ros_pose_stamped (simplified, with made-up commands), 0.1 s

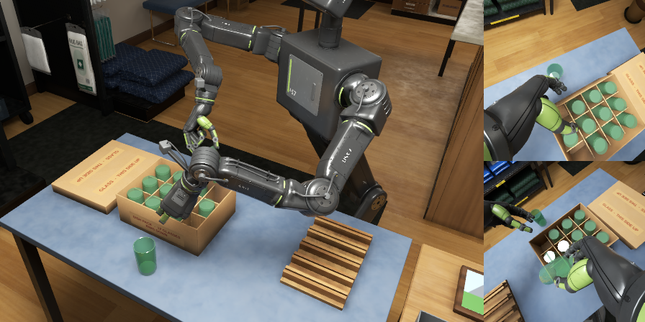R 442 -20 242, -14 69 -71, 82 -32 -48, 28, tips 15 18 124, 15 76 125, 7 45 63, -10 42 56, -22 42 51. L 598 91 195, -27 -67 -69, -79 -25 55, 76, tips 15 -1 125, 24 -93 126, 6 -92 125, -10 -40 66, -21 -39 59. Base. Camera 906 922 981, -43 -68 -60, -86 51 3
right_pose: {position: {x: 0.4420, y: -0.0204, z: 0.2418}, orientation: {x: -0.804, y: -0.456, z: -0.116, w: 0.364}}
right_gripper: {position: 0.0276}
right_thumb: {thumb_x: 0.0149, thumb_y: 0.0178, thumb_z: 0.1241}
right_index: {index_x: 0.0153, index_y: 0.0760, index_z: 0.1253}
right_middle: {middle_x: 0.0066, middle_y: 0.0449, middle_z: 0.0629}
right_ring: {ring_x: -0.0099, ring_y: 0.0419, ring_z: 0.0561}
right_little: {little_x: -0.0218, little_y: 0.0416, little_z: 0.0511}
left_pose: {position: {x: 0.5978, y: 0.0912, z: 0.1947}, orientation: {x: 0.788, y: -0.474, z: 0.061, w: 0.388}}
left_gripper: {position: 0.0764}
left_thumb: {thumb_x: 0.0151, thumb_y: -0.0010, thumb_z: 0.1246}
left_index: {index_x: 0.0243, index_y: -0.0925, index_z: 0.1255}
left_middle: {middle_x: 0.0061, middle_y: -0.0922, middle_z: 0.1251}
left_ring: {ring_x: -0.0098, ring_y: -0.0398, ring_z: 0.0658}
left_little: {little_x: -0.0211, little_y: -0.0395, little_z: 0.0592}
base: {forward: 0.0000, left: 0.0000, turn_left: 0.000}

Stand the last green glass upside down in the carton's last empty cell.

right_pose: {position: {x: 0.4341, y: -0.0076, z: 0.2383}, orientation: {x: -0.814, y: -0.505, z: -0.087, w: 0.274}}
right_gripper: {position: 0.0121}
right_thumb: {thumb_x: 0.0173, thumb_y: 0.0422, thumb_z: 0.1182}
right_index: {index_x: 0.0179, index_y: 0.0497, index_z: 0.1189}
right_middle: {middle_x: 0.0066, middle_y: 0.0449, middle_z: 0.0628}
right_ring: {ring_x: -0.0104, ring_y: 0.0413, ring_z: 0.0567}
right_little: {little_x: -0.0214, little_y: 0.0416, little_z: 0.0509}
left_pose: {position: {x: 0.6286, y: 0.0999, z: 0.1802}, orientation: {x: 0.785, y: -0.546, z: 0.048, w: 0.289}}
left_gripper: {position: 0.0766}
left_thumb: {thumb_x: 0.0146, thumb_y: -0.0006, thumb_z: 0.1247}
left_middle: {middle_x: 0.0060, middle_y: -0.0924, middle_z: 0.1252}
left_ring: {ring_x: -0.0098, ring_y: -0.0399, ring_z: 0.0651}
left_little: {little_x: -0.0209, little_y: -0.0399, little_z: 0.0584}
base: {forward: 0.0000, left: -0.0002, turn_left: 0.000}
